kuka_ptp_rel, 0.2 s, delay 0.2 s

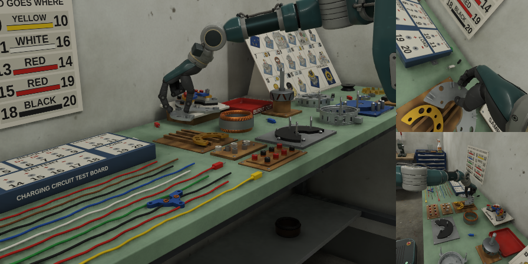R joints 89 28 -102 62 88 -41 11, 735 -88 86, 1 0 -100, 89 45 1, 31, tips 14 24 124, 24 68 125, 7 72 125, -10 43 57, -21 41 52. Torso joints 713. Base. Camera -178 815 368, 66 -71 -27, -74 -67 -4

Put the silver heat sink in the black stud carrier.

PTP_REL {A1 3.84, A2 7.41, A3 -2.95, A4 9.90, A5 -0.61, A6 0.10, A7 2.87}
GRIP(16.2)
SET_thumb({thumb_x -0.1, thumb_y 1.1, thumb_z -1.0})
SET_ring({ring_x 0.1, ring_y -0.1, ring_z -1.6})
SET_little({little_x 0.3, little_y -0.2, little_z -1.7})
SET_torso({t1 -8.6})
